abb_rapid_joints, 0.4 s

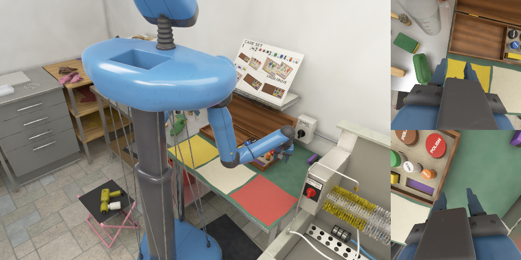R joints 39 7 105 12 -104 -53, 434 -442 942, 24 8 -97, 30 -95 0, 50. L joints -12 -7 140 2 -99 -3, 443 129 1071, 54 -16 -83, -28 -96 0, 44. Torso joints 767. Base. Camera -844 -687 1949, 70 44 -56, 53 -85 0
T_ROB_R: MoveAbsJ [39.0,6.7,105.1,12.5,-103.6,-52.9], vmax, fine, tool0;
T_ROB_R: g_MoveTo 50.3;
T_ROB_L: MoveAbsJ [-12.2,-7.2,140.3,2.2,-98.9,-2.8], vmax, fine, tool0;
T_ROB_L: g_MoveTo 44.5;
Set_torso [766.6];
Set_base [0.0,0.0,0.0];

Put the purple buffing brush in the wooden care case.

T_ROB_R: MoveAbsJ [40.0,14.0,94.8,10.6,-97.8,-41.7], vmax, fine, tool0;
Set_base [-0.2,0.0,0.0];
